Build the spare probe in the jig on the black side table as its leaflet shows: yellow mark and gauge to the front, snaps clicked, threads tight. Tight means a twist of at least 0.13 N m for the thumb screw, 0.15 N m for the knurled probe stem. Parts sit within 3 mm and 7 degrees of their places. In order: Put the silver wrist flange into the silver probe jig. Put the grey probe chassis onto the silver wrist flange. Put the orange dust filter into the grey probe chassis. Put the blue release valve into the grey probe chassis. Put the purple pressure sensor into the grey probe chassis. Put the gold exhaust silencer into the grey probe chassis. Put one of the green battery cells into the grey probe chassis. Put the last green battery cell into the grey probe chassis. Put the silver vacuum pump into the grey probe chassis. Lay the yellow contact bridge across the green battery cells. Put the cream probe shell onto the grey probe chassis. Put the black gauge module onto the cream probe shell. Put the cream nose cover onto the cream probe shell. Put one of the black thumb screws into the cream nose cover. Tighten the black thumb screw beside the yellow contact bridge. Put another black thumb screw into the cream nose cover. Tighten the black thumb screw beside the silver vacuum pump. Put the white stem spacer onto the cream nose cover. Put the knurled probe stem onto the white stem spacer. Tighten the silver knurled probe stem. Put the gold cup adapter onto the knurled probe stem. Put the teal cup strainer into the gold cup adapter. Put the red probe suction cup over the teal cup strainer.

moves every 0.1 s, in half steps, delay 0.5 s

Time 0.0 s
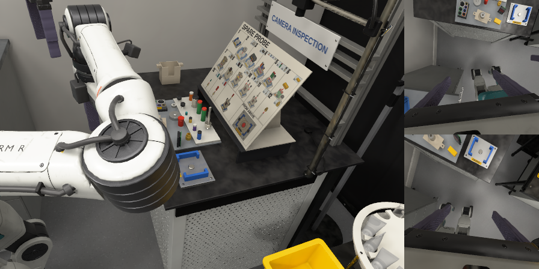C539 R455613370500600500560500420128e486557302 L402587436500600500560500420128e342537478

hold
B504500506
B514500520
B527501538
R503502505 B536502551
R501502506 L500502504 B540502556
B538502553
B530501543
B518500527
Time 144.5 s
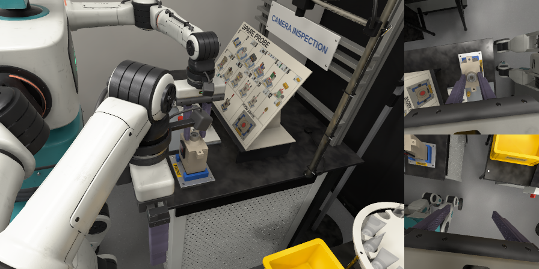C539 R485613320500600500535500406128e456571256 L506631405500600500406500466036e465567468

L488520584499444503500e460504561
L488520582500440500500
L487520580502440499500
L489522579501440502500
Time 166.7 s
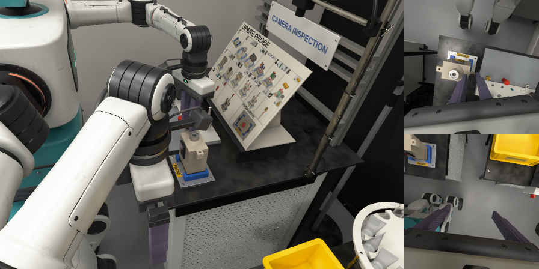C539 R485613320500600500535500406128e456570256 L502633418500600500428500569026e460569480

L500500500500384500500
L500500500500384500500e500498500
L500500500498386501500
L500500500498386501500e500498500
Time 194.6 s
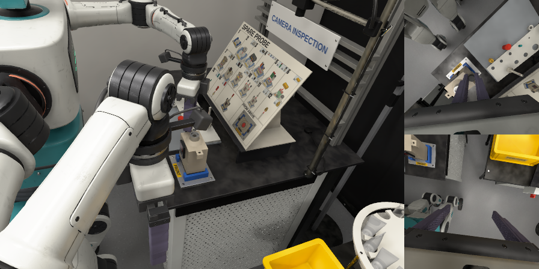C539 R485613320500600500535500406128e456571256 L501633418500600501525499597019e460570480

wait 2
L502500499498500501490
hold
L499500498499510498500
L500500500499538498500
L500500500500550500500e500496500
L500500500500530500500
L500500500500510500500
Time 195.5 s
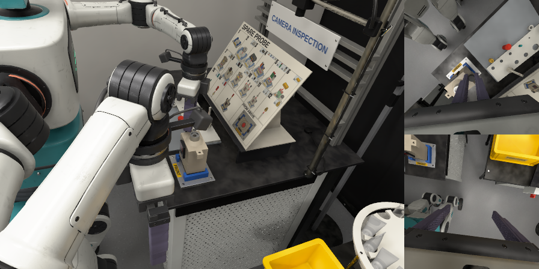C539 R485613320500600500535500406128e456571256 L501633418499600500525500597019e460570480

hold
hold
hold
hold
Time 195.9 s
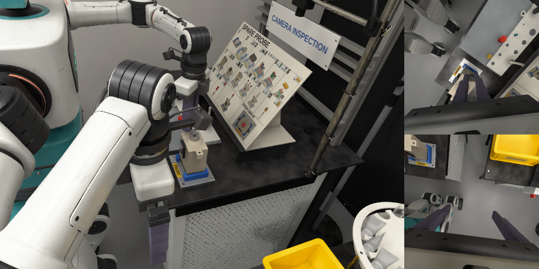C539 R485613320500600500535500406128e456571256 L501633418500600500547500588018e460570480

hold
hold
hold
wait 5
L499500498500500500510
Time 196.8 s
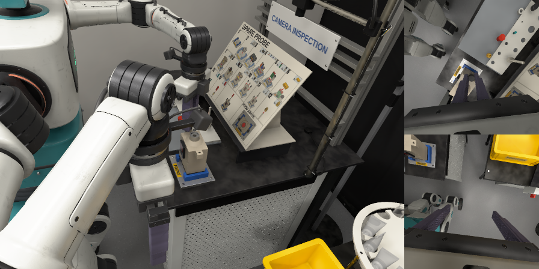C539 R485613320500600500535500406128e456571256 L501633418500600500549500587018e460570480

L499500498500500500509
hold
hold
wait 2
L501492502
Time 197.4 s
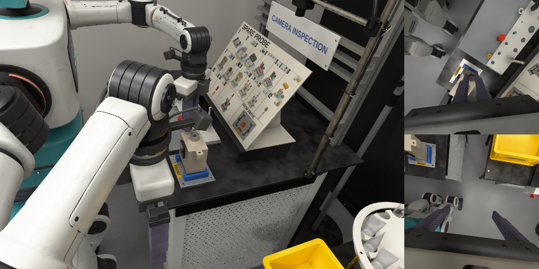C539 R485613320500600500535500406128e456571256 L501633418500600500549500587018e460570480

L501472502
L498464513500490500500
L494478544500470500500
L490496569500452500503
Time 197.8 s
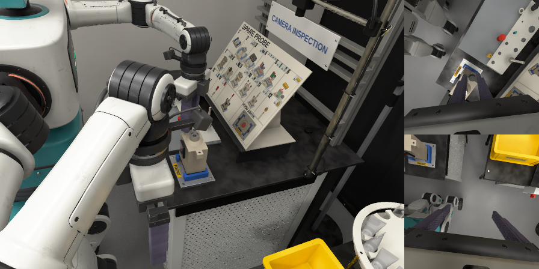C539 R485613320500600500535500406128e456571256 L501633418500600500549500587027e460570480

L489508574500440500500e462500553
L490514569500434500500e466500544
L492514563501432502500
L490514562501432502500
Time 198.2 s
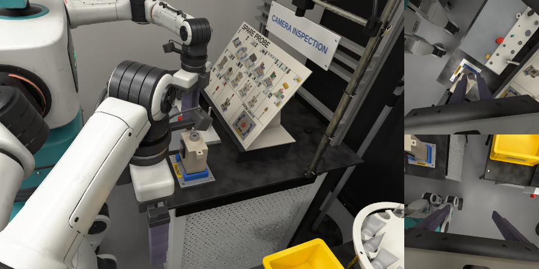C539 R485613320500600500535500406128e456571256 L501628420500600500544500590027e459567481

L490514562500430500500
L491514559500428500500
L492514556500428500500
L493514554500428500500e468504529
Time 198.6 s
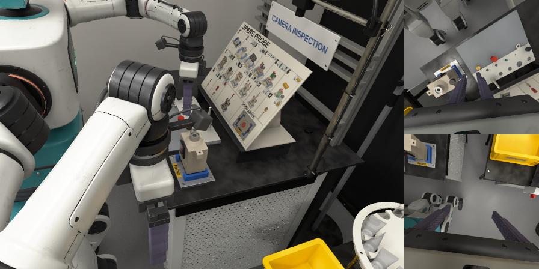C539 R485613320500600500535500406128e456571256 L499630436501600500498500600030e451567492

L493514554500426500500e468500524
L492514556501426502500e468500524
L492516556501428502500
L493516554500428500500
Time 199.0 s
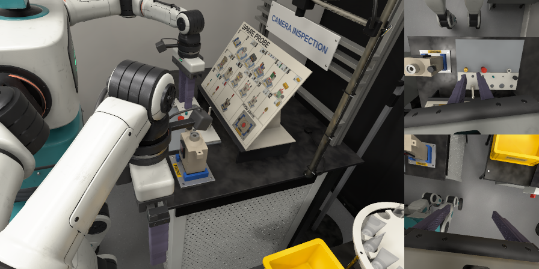C539 R485613320500600500535500406128e456571256 L497633449500600500446500584030e444570500

L493516554500428500500
L492516556500428500500
L492518556502428499500
L492518556502428499500
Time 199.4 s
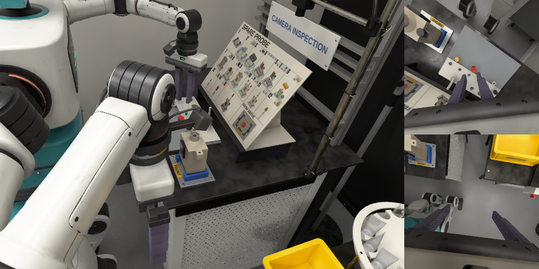C539 R485613320500600500535500406128e456571256 L496636460500600500412500548030e437570506

L491518559500430500500e475500513
Re500500500 L490520562500432500500
L490522564500434500500
L491526566500438500500
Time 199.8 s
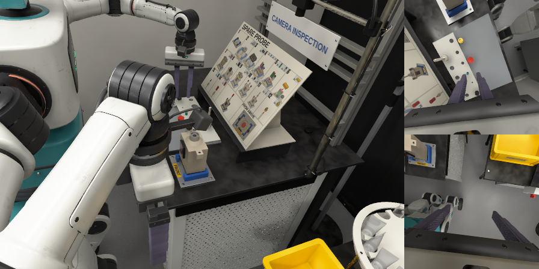C539 R485613320500600500535500406128e456571256 L494640474500600500401500488030e429573511

L490532564501444502500
L493532554500458500500
L496532528500478500500
L498526508
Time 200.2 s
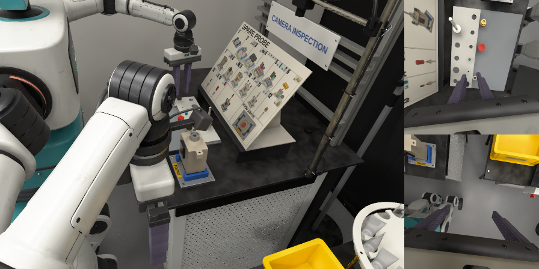C539 R485613320500600500535500406128e457571256 L492644487501600500421500438030e423573514

hold
hold
hold
hold
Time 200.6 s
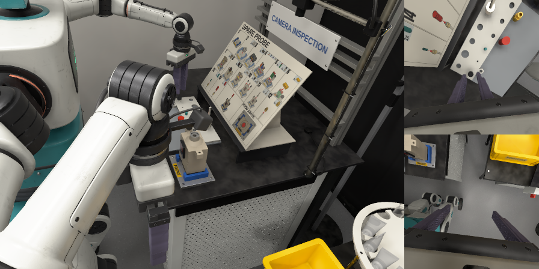C539 R485613320500600500535500406128e456571256 L491651500500600500449500414030e418576516

hold
hold
hold
L500514500
L500528500
